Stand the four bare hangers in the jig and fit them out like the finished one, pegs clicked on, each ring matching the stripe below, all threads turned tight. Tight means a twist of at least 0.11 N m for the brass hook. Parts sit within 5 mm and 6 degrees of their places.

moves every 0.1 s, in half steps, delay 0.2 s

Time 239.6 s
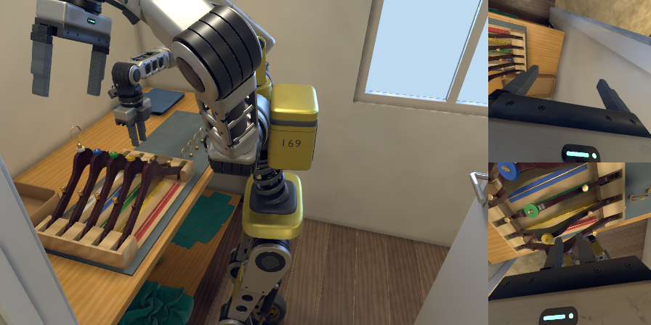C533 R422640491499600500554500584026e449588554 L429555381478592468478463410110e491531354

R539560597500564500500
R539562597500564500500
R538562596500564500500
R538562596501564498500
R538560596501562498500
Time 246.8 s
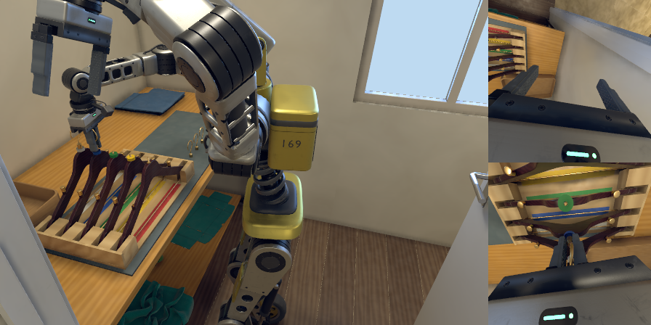C533 R385641479500600500463500407013e436589531 L429555381478592467478463410110e491531354

R500506503500614500500
R500506503500614500500
R500506503500614500500e502498504
R500506503500614500500
R500506503500606500500
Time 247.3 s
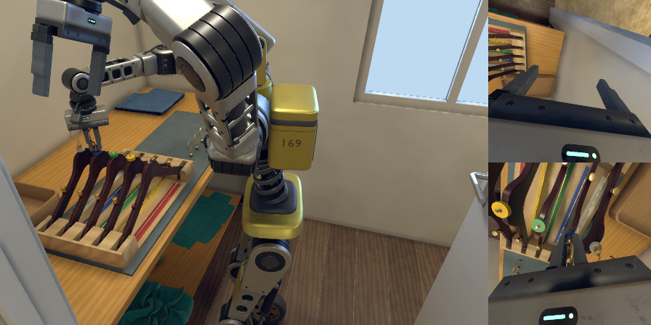C533 R385641479500600500400500495013e436588531 L429555381478592467478463410110e491530353

R500504503500576500500
R500506503500542500540
R500506503500518500540
R500504503501506498540
R500500500500502500510
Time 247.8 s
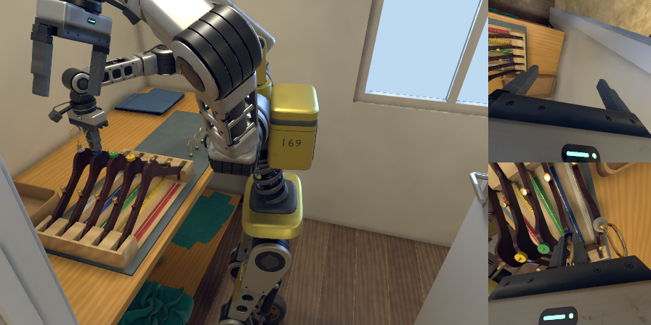C533 R385642480500600500414500551045e436589531 L429555381478592467478463410110e491530353

R500498500500492500500
R500500500500450500500e502492501
R500500500498406499500
R500500500500386500500
R500500500500380500500
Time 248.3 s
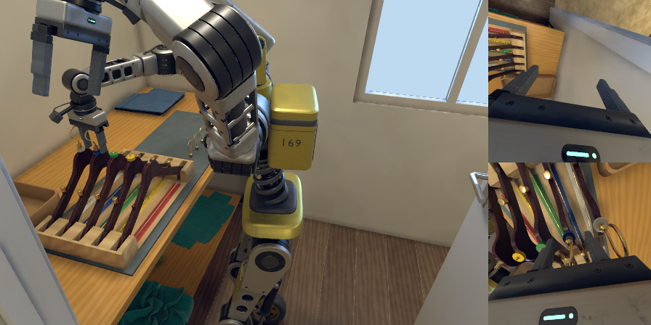C533 R385642480500600500404500529055e436588531 L429555381478592467478463410110e491531353

R500500500500380500500e500502500
R500500500498380499500
R500500500500380500500
R500500500500380500500e502496501
R500500500500380500500
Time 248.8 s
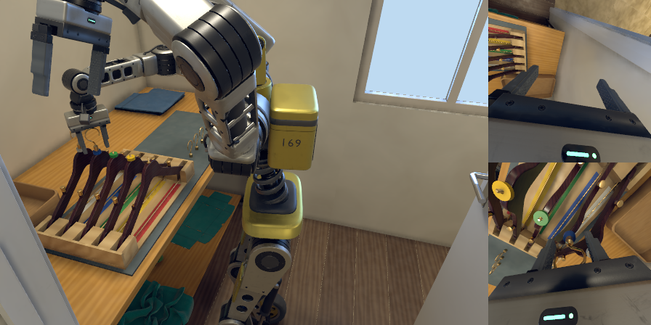C533 R385642480500600500432500427055e436589531 L429555381478592467478463410110e491530353

R500500500500380500500
R500500500500380500500
R500500500500380500500e500498500
R500500500500380500500
R500500500500380500500
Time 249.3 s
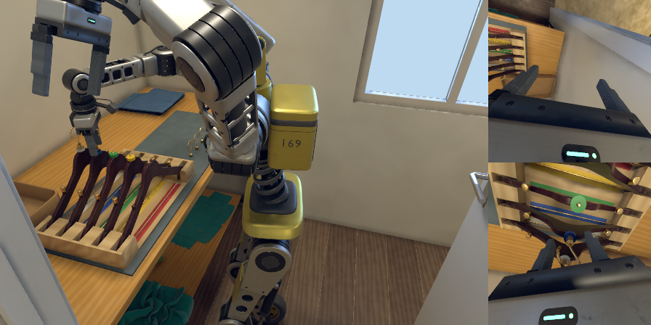C533 R385642480500600500547500412055e436589531 L429555381478592467478463410110e491531353

R500502500500380500500e500500500
R500500500500380500500
R500498500500380500500
R500500500500380500500
R500502500500380500500e500496500
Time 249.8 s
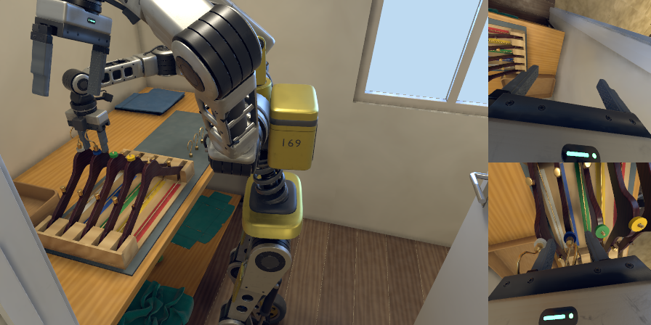C533 R385642480500600500600500493055e436590531 L429555381478592467478463410110e491530353

R500500500500380500500
R498498499500380500500
R500502500500380500500
R500500500500380500500
R500500500500388500500e500496500 Le500502500
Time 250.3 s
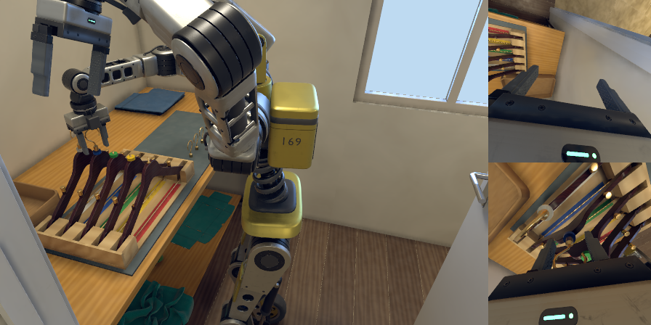C533 R385642480500600500550500587055e436590531 L429555381478592467478463410110e491530353

R500500500500420500500
R500500500500456500460
R500500500500482500460
R500500500500496500460
R500500500500500500484
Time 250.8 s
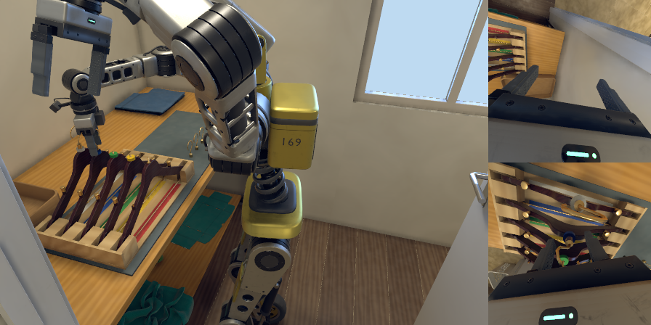C533 R385642480500600500479500598032e436590531 L429555381478592467478463410110e491530353

R500500500500510500500
R500500500500550500500
R500500500500594500500
R500500500500616500500e502496501
R500500500500620500500
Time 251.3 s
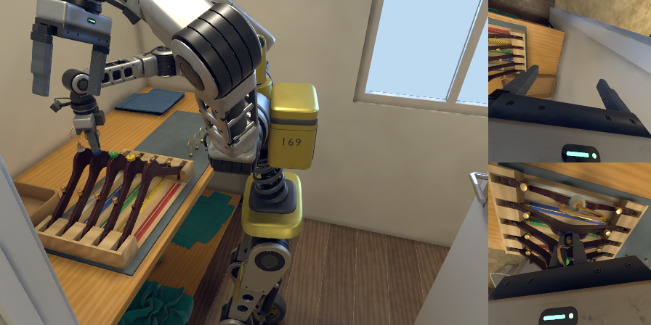C533 R385642480500600500514500599013e436590531 L429555381478592467478463410110e491530353

R500500500500620500500
R500500500500620500500e500498500
R500500500500620500500
R500500500500620500500
R500500500501620498500e500496497
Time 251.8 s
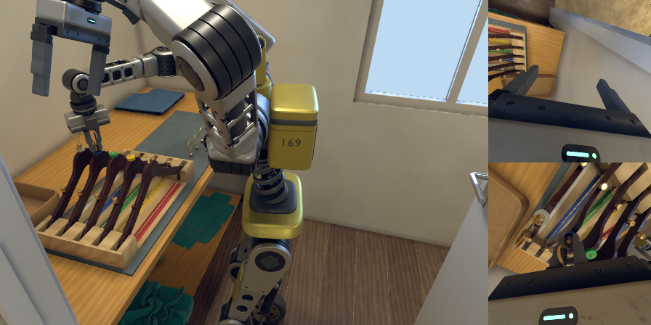C533 R385642479500600500595500530013e436590531 L429555381478592467478463410110e491530353

R500500500501620498500
R500500500500620500500
R502500501500620500500e498494499
R502498501501620498500
R500498500501620498500
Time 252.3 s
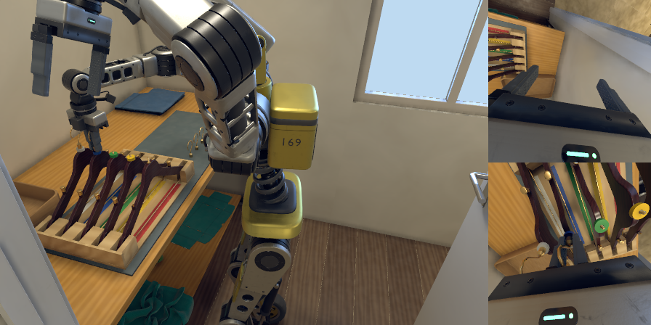C533 R385642479500600500569500427013e436589531 L429555381478592467478463410110e491530353

R499500502500620500500
R500500500500620500500
R502498501500620500500e498492499
R500500500500620500500
R500498500500622500500
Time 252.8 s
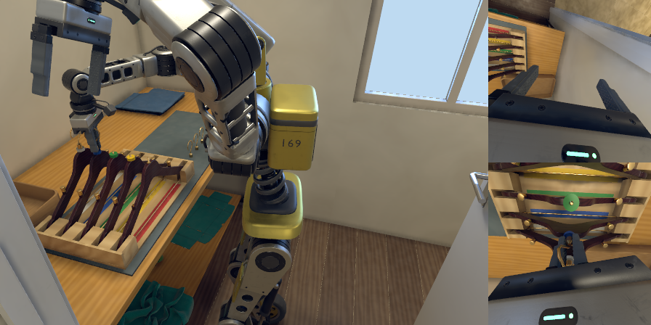C533 R385642480500600500475500403013e436589531 L429555381478592467478463410110e491531353

R500500500500620500500
R500500500500620500500e500496500
R500498500500620500500
R500498500500620500500
R500500500500614500500e500496500
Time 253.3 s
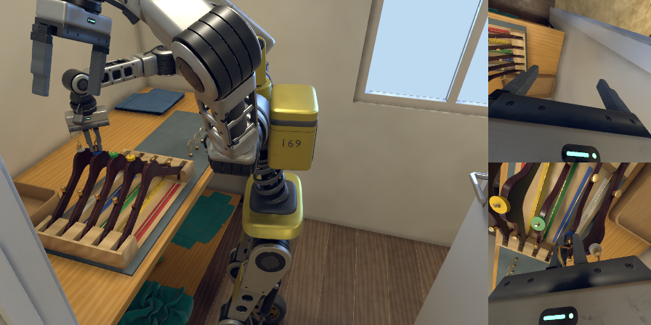C533 R385642480500600500402500481013e436588531 L429555381478592467478463410110e491531353

R500500500500580500500
R500498500500542500540
R500498500500518500540
R500500500500506500528
hold
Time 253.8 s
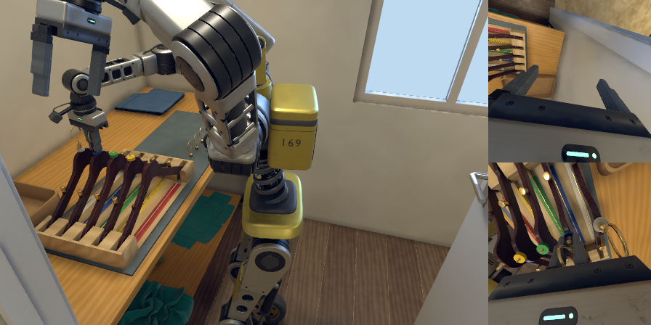C533 R385642480500600500415500552053e436588531 L429555381478592467478463410110e491530353

R500500500
hold
hold
R500500500500450500500
R500500500500400500500
R500500500500382500500e502498501
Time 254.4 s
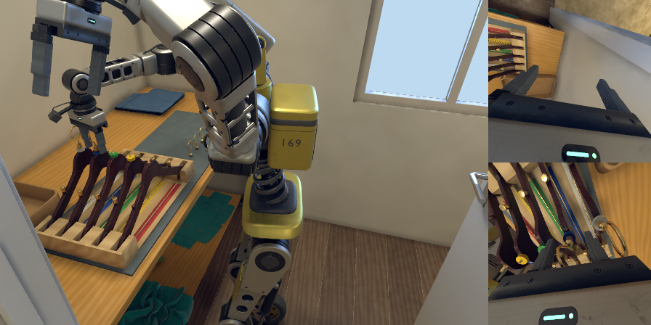C533 R385642480500600500408500540055e436588531 L429555381478592467478463410110e491530353

R500500500500380500500
R500500500500380500500
R500500500500380500500
R500502500500380500500e500496500
R500500500498380499500
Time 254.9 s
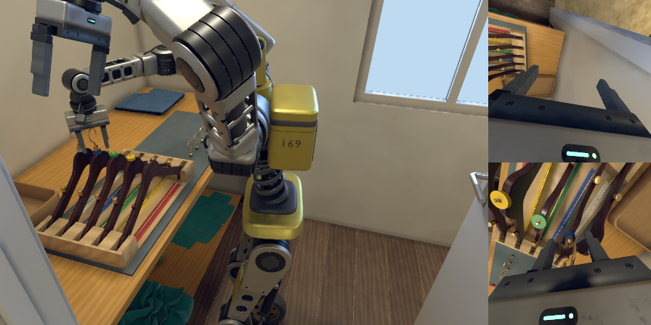C533 R385642480500600500432500427055e436589531 L429555381478592468478463410110e491531353

R500500500498380499500
R500500500500380500500
R500500500500380500500e502498501
R500500500500380500500
R500500500500380500500
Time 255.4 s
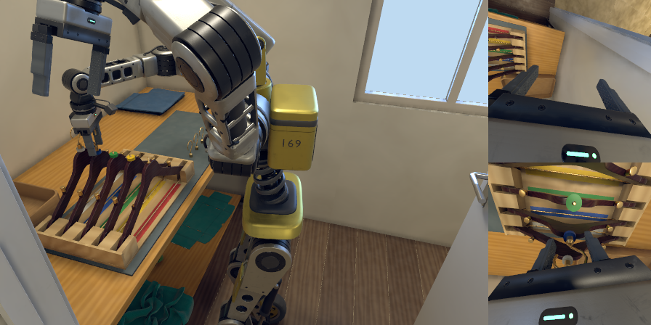C533 R385642480500600500526500403055e436589531 L429555381478592467478463410110e491531353

R500500500500380500500
R500500500500380500500e502496501
R500500500500380500500
R500500500500380500500
R500500500500380500500
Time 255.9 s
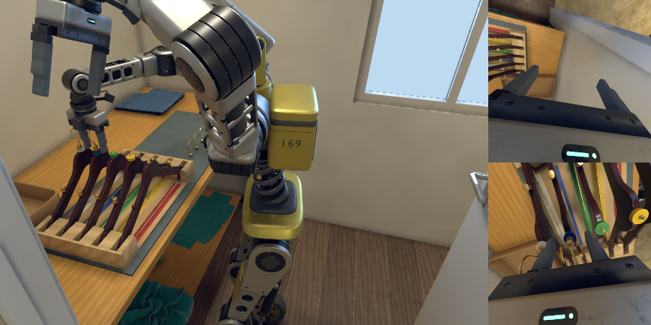C533 R385642480500600500600500492055e436589531 L429555381478592468478463410110e491531353

R500500500500380500500e500500500
R500500500500380500500
R500500500500380500500
R500500500500380500500e500500500
R500500500498380499500
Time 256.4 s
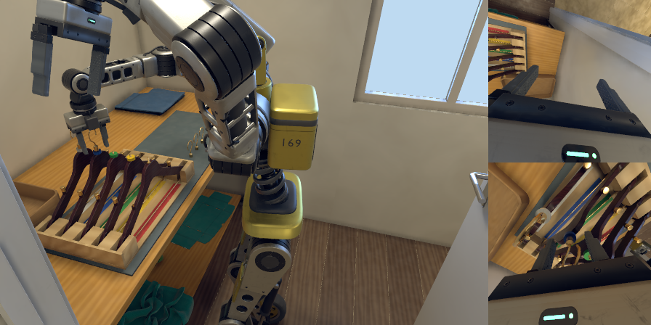C533 R385642480500600500559500580055e436590531 L429555381478592467478463410110e491530353

R500500500498380499500e502494501
R500500500500380500500
R500498500499386502500
R501500498500420500500
R500502500500458500460
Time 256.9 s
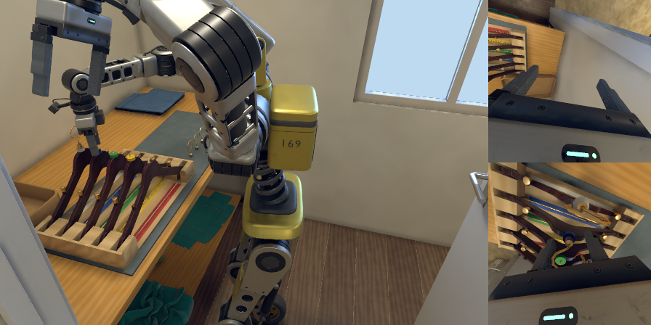C533 R385642480500600500455500589055e436590531 L429555381478592468478463410110e491531353

R500500500500484500460
R499500502500496500460
hold
R500500500
R501500498500500500460
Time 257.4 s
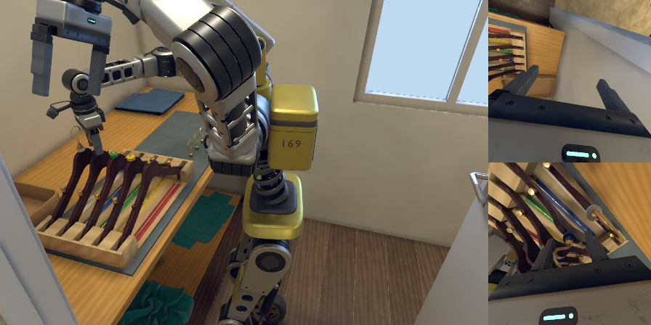C533 R385642480500600500438500579026e436590531 L429555381478592467478463410110e491531353

hold
R500500500
R500500500500508500500
R500500500500550500500
R500500500500594500500e500494500
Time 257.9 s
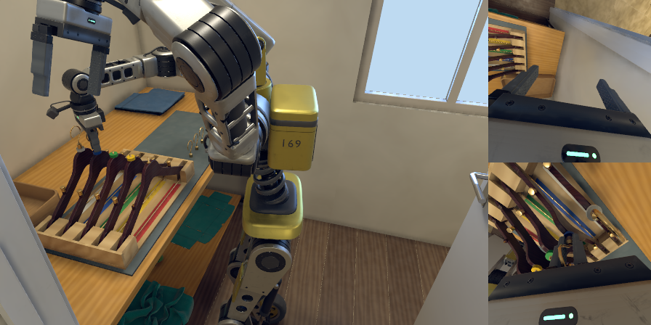C533 R385642480500600500444500583012e436590531 L429555381478592467478463410110e491531353

R500500500500616500500
R500500500500620500500
R500500500500620500500e500498500
R500500500500620500500
R499500502500620500500
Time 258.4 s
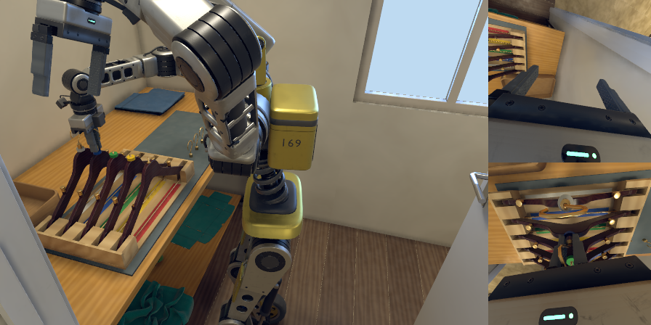C533 R385642480500600500536500593012e436590531 L429555381478592467478463410110e491531353

R499500502500620500500
R499500502502620501500e502492501
R500500500502620501500
R500500500500620500500
R502500501500620500500
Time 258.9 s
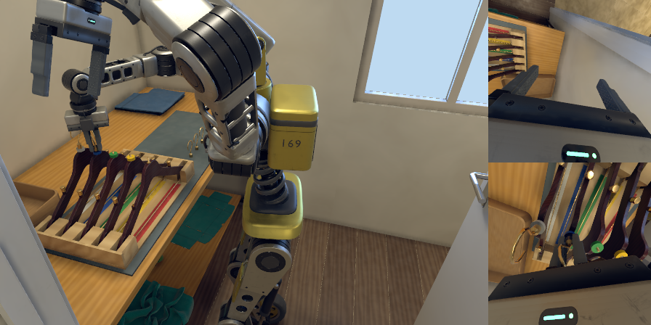C533 R385642479500600500600500497012e436589531 L429555381478592468478463410110e491531353

R502500501500620500500e498494499
R499500502500620500500
R499500502500620500500
R500500500500620500500
R500500500500620500500e500496500
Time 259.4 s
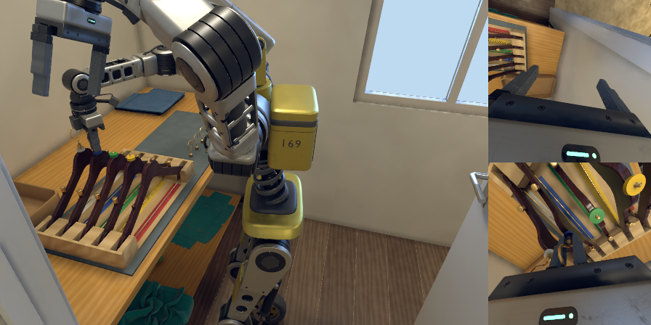C533 R385642480500600500551500414012e436589531 L429555381478592467478463410110e491531353

R500500500500620500500
R502498501500620500500
R502498501500620500500
R500498500500620500500e502492501
R500500500500620500500
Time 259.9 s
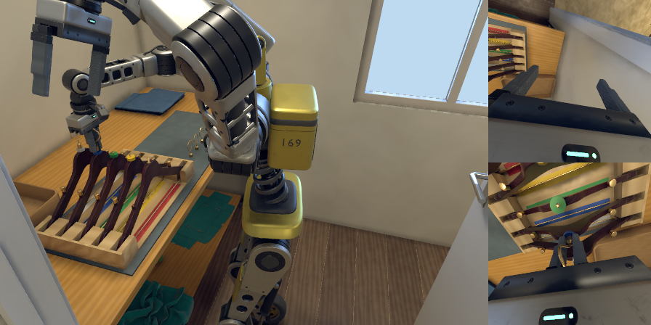C533 R385642480500600500444500417012e436589531 L429555381478592467478463410110e491530353

R500498500500620500500
R500498500500620500500
R500500500500620500500e500496500
R500500500500614500500
R500498500500582500500
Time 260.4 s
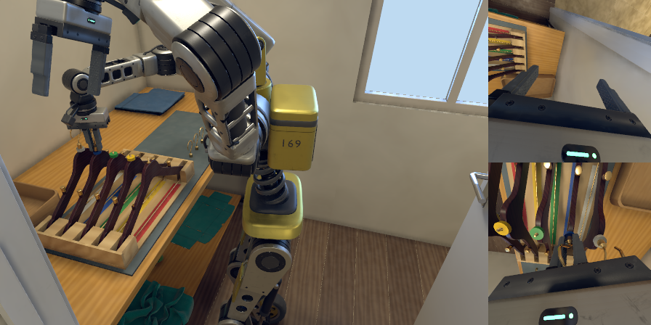C533 R385642480500600500403500524012e436588531 L429555381478592467478463410110e491531353

R500498500500544500540
R500498500500518500540
R500500500500504500540
R500500500500500500510
hold
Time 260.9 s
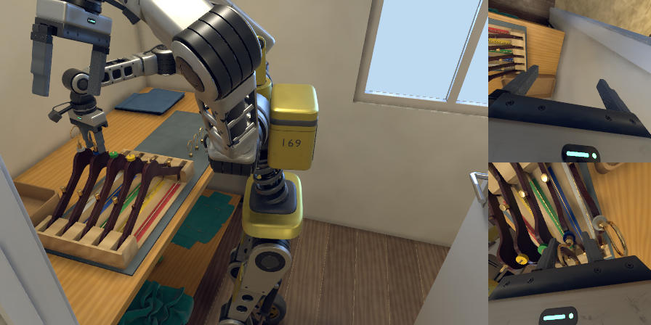C533 R385642480500600500415500552053e436588531 L429555381478592467478463410110e491531353

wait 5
R501500498
hold
hold
hold
R500500500500450500500
R500500500500400500500e498496496
R500502500500382500500
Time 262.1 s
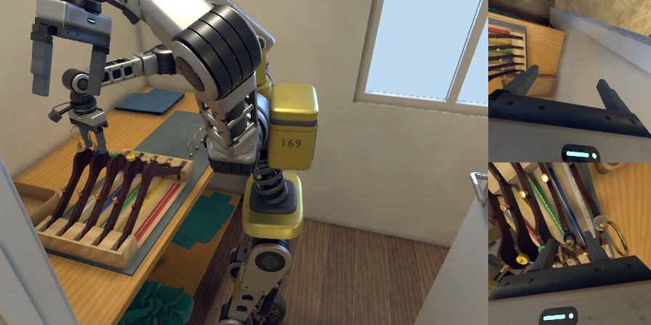C533 R385642479500600500408500540055e436589531 L429555381478592467478463410110e491531353

R500500500500380500500
R500500500500380500500
R500500500500380500500e500498500
R500500500500380500500
R500500500500380500500
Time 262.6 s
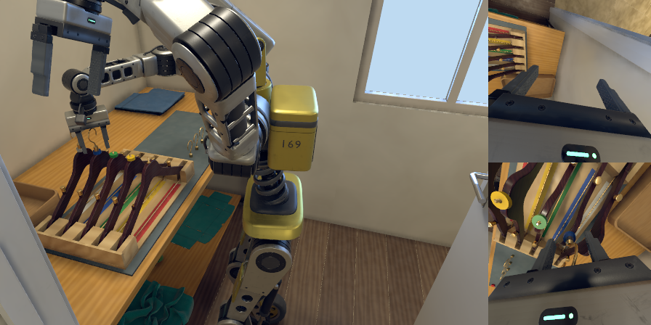C533 R385642479500600500432500427055e436589531 L429555381478592467478463410110e491531353

R500502500500380500500
R500500500500380500500e500498500
R500500500500380500500
R500498500500380500500
R500500500500380500500e500498500
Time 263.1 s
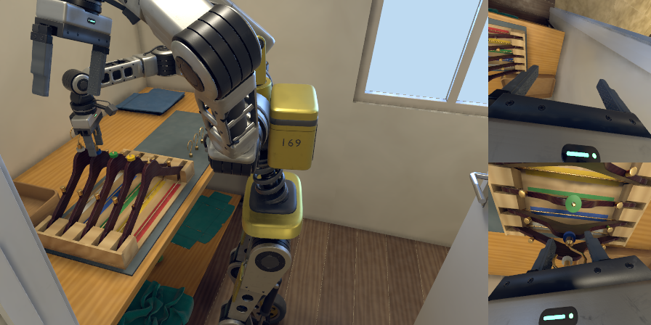C533 R385642479500600500536500407055e436589531 L429555381478592467478463410110e491530353

R500500500500380500500
R500500500500380500500
R500500500500380500500
R499500502500380500500e500500500
R500500500500380500500
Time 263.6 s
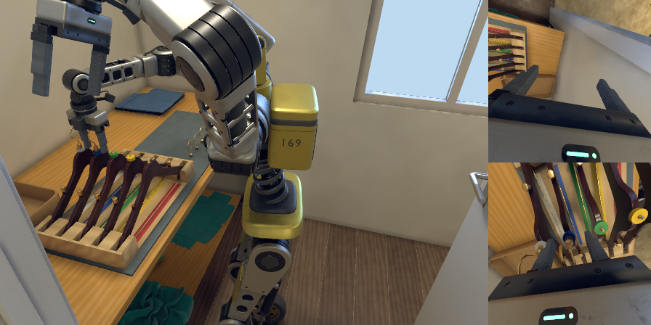C533 R385642479500600500598500481055e436590531 L429555381478592467478463410110e491530353

R500500500500380500500
R500500500500380500500e498494496
R500500500500380500500
R500498500500380500500
R500500500500380500500
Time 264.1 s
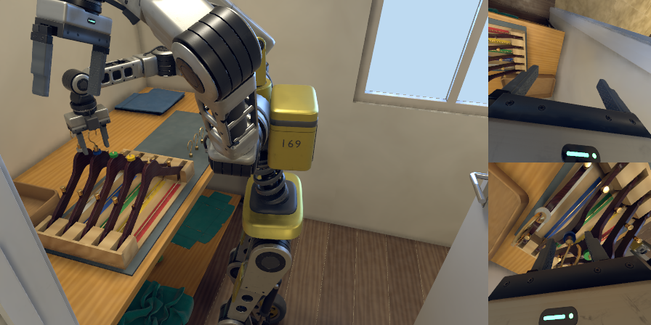C533 R385642479500600500559500580055e436589531 L429555381478592468478463410110e491531354

R500502500500380500500e500496500
R500500500500380500500
R500498500500386500500
R500502500500420500500
R500500500500458500460
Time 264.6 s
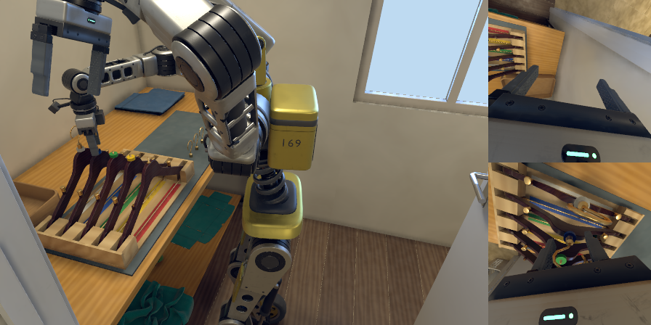C533 R385642480500600500448500585055e436590531 L429555381478592467478463410110e491531353

R500500500500484500460
R500500500500496500460
hold
R500500500500508500500
R500500500500550500500
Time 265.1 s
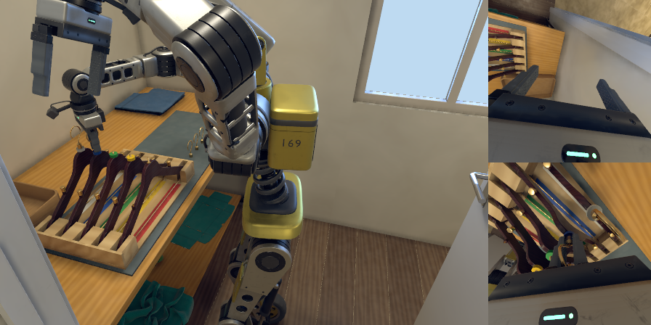C533 R385642480500600500438500579013e436590531 L429555381478592467478463410110e491531353

R500500500500594500500e500498500
R500500500500616500500
R500500500500620500500e500496500
R500500500500620500500
R500500500500620500500
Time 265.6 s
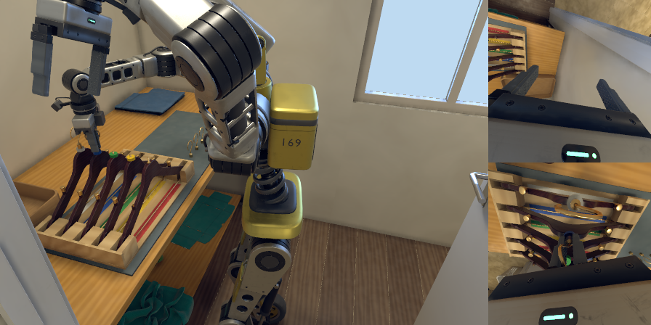C533 R385642479500600500514500599013e436590531 L429555381478592467478463410110e491530353

R500500500500620500500e500498500
R500500500500620500500
R500500500500620500500
R500500500500620500500e500496500
R500500500500620500500
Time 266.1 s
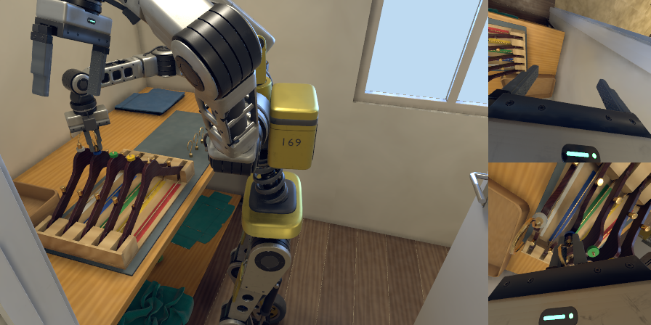C533 R385642479500600500598500519013e436590531 L429555381478592467478463410110e491530353

R500500500500620500500
R500500500501620498500e500498497
R500500500501620498500
R500500500501620498500
R500500500501620498500e500496497
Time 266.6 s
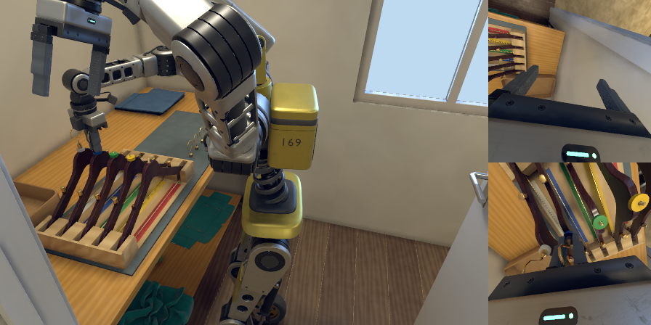C533 R385642479500600500569500427013e436589531 L429555381478592468478463410110e491530353

R500500500500620500500
R502500501500620500500
R500500500500620500500e500496500
R500500500500620500500
R500500500500620500500
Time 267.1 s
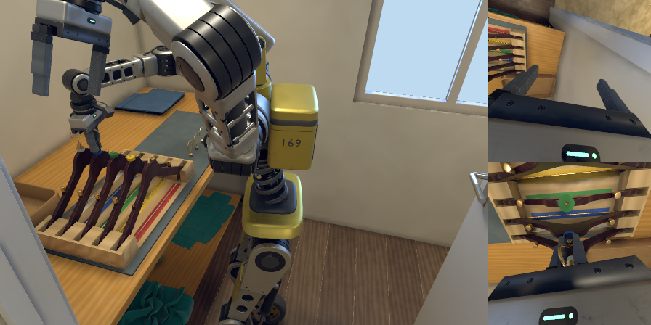C533 R385642480500600500454500411013e436589531 L429555381478592467478463410110e491530353

R500500500500620500500
R500498500500620500500e500494500
R500498500500620500500
R500500500500620500500
R500500500500614500500e502498501
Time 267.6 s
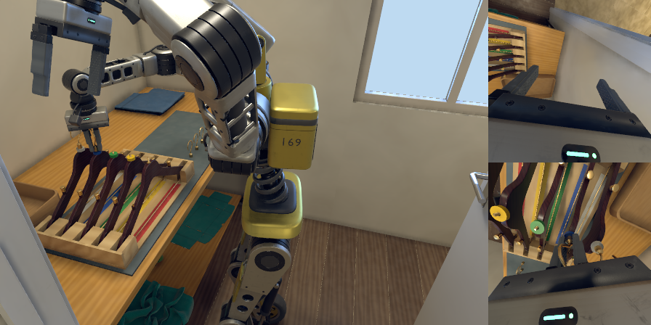C533 R385642480500600500400500503013e436588531 L429555381478592467478463410110e491530353

R500498500500582500500
R500498500500544500540
R500498500500516500540
R500500500500504500525
hold
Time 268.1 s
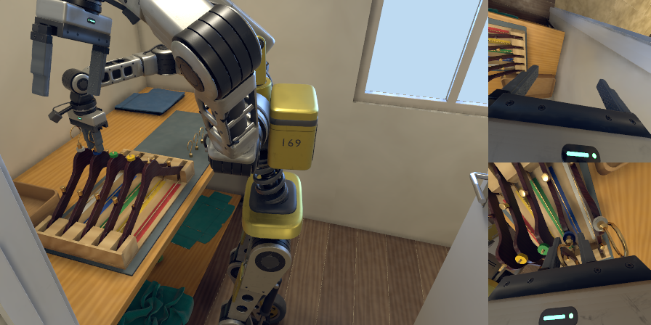C533 R385642480500600500415500552053e436588531 L429555381478592467478463410110e491530353

hold
hold
R500500500500450500500
R500500500500400500500
R500502500500382500500e502496501
R501500498500380500500
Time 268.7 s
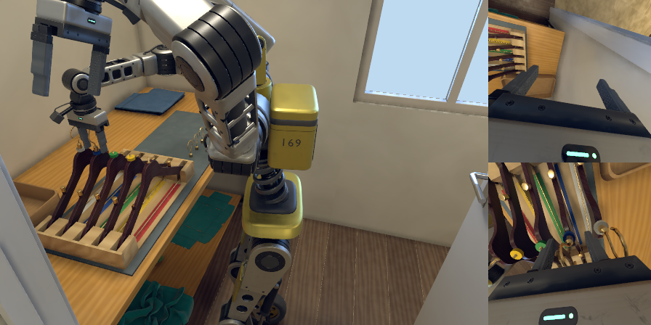C533 R385642480500600500402500519055e436589531 L429555381478592467478463410110e491530353

R500498500500380500500
R500500500500380500500
R502502501500380500500e498498499
R500500500500380500500
R500498500500380500500
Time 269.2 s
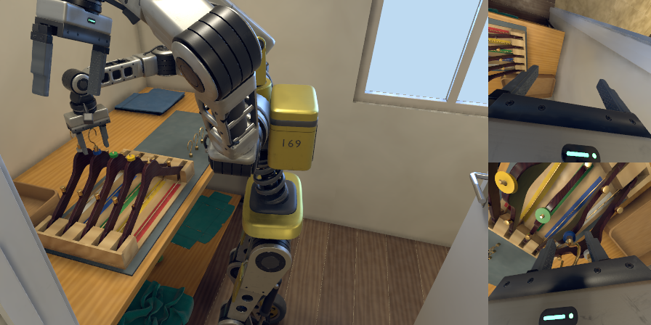C533 R385642479500600500450500413055e436589531 L429555381478592467478463410110e491531353

R500500500500380500500
R500500500500380500500e500500500
R500500500500380500500
R500500500500380500500
R500502500500380500500e500500500
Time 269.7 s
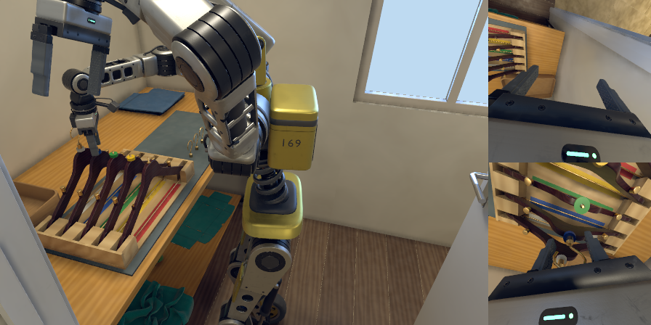C533 R385642479500600500547500412055e436589531 L429555381478592467478463410110e491530353

R500500500500380500500
R500500500500380500500
R500500500500380500500
R500500500500380500500e500496500 Le500502500
R500500500500380500500
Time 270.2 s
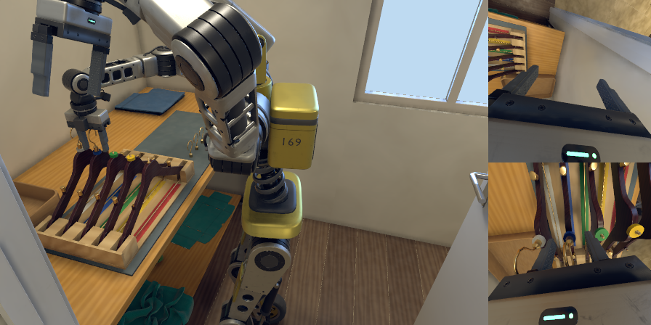C533 R385642479500600500600500504055e436590531 L429555381478592467478463410110e491530353

R500500500500380500500
R500500500500380500500
R500500500500380500500e500496500 Le500502500
R500500500500380500500
R500500500500380500500
